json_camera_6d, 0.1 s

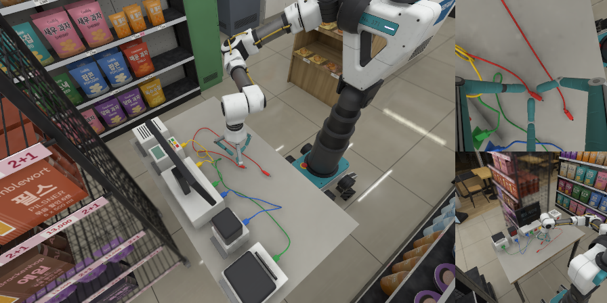R 38 30 949, 6 60 80, 95 22 -24, 24, tips 0 -19 167, 16 9 167, -16 9 167. Base. Camera 801, -6 -60 -80
{"arm": {"position": [0.038, 0.030, 0.949], "rotation": [0.315, -0.771, 0.553, 0.947, 0.216, -0.238], "gripper": 0.024, "thumb": [0.000, -0.019, 0.167], "index": [0.016, 0.009, 0.167], "middle": [-0.016, 0.009, 0.167]}, "base": [0.000, 0.000, 0.000]}

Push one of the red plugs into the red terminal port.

{"arm": {"position": [0.040, 0.052, 0.953], "rotation": [0.294, -0.779, 0.554, 0.954, 0.202, -0.222], "gripper": 0.024, "thumb": [0.000, -0.018, 0.168], "index": [0.016, 0.009, 0.168], "middle": [-0.016, 0.009, 0.168]}, "base": [0.000, 0.000, 0.000]}
